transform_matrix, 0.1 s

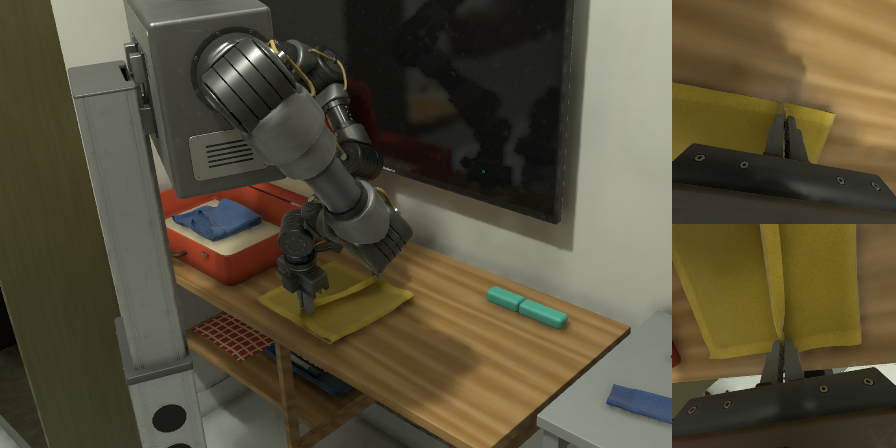R 220 129 811, 8 23 -97, 39 -90 -18, 4. L 413 195 811, 23 0 -97, 37 -93 9, 4. Base. Camera -152 -1298 1727, 27 86 -44, 94 -33 -7
right matrix: 0.918 0.388 0.080 0.220 0.362 -0.904 0.229 0.129 0.161 -0.181 -0.970 0.811; gripper: 0.004
left matrix: 0.900 0.368 0.234 0.413 0.379 -0.925 -0.001 0.195 0.216 0.090 -0.972 0.811; gripper: 0.004
base: 0.000 0.000 0.000

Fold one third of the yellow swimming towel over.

right matrix: 0.918 0.393 0.052 0.217 0.370 -0.897 0.240 0.135 0.141 -0.201 -0.969 0.790; gripper: 0.000
left matrix: 0.898 0.367 0.244 0.411 0.383 -0.924 -0.018 0.201 0.218 0.109 -0.970 0.790; gripper: 0.000
